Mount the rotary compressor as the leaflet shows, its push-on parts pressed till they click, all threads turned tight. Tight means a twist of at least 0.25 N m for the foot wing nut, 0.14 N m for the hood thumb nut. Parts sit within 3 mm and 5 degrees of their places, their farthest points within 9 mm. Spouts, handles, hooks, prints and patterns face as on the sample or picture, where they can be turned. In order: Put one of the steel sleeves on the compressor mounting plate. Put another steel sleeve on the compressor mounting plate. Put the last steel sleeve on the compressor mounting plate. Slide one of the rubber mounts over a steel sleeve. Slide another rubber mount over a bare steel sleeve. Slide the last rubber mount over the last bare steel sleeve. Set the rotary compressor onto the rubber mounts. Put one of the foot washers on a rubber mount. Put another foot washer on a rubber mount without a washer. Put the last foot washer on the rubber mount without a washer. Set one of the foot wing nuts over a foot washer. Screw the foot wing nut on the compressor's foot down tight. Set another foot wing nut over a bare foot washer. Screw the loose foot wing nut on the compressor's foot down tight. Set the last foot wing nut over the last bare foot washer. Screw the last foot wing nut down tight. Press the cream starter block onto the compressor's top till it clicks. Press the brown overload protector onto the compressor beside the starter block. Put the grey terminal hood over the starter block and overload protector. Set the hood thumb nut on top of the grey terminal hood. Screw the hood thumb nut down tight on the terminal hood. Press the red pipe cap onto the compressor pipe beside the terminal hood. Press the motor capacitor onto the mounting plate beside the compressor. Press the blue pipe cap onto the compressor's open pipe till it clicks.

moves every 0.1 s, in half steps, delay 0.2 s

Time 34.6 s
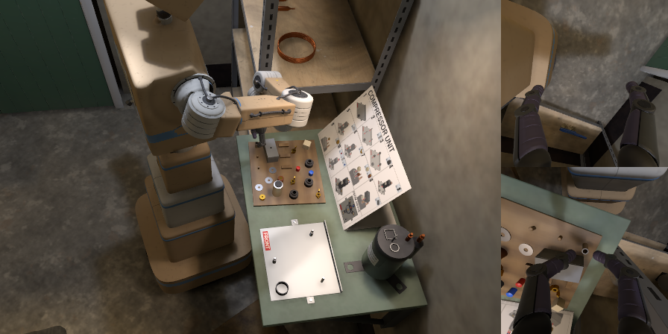C557 R519835495501600501462500592026t500478646i500521647e540739453 L394891573484599504435486575126t500575646i500426647e395768587

R499512496
hold
hold
Rt500505500i500495500
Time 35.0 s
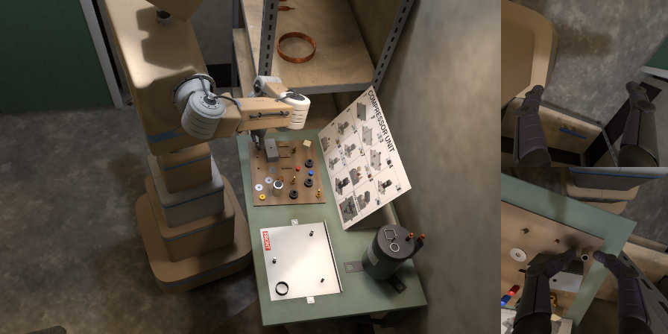C557 R519838494501600501462500592026t500478646i500521647e539741453 L394891573484599504435486575126t500575646i500426647e395768587

hold
Rt500505500i500495500
Rt500505500i500495500
Rt500505500i500495500
Rt500505500i500495500
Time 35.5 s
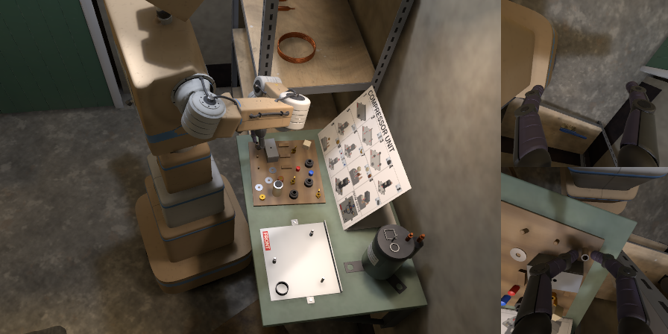C557 R519838494501600501462500592016t500484646i500516647e539741452 L394891573484599504435486575126t500575646i500426647e395768587

Rt500505500i500495500
Rt500503499i500496498
Rt500505497i500491496
Rt500508495i500486493
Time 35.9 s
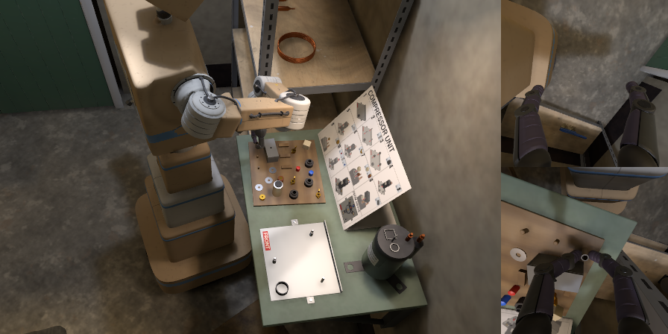C557 R519838494501600501462500592008t500488647i500513647e539741452 L394891573484599504435486575126t500575646i500426647e395768587

R500496498i500487494
R499486498t500509497i500487495
R499476498
R502466492
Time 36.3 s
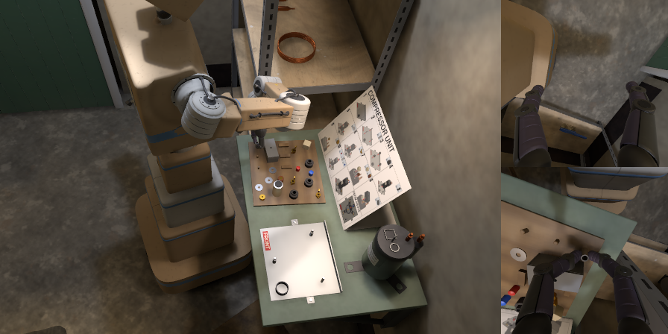C557 R519837494501600501462500592007t500489645i500512646e539740452 L394891573484599504435486575126t500575646i500426647e395768587

R506460483
R515456456
R525454428
R532460409e538464417
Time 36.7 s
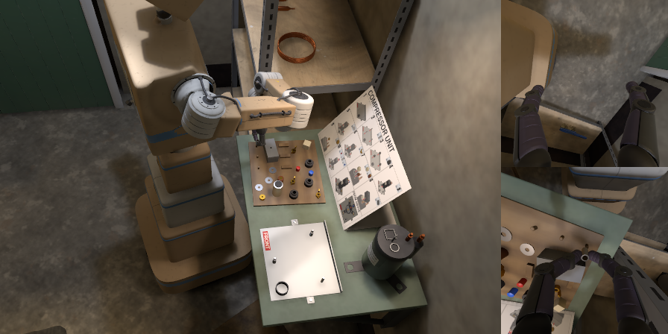C557 R521829490502600501462500592007t500489646i500512647e543736448 L394891573484599504435486575126t500575646i500426647e395768587

R535466402e533464405
R536470398e523470394
R537474394e515468386
R537480394
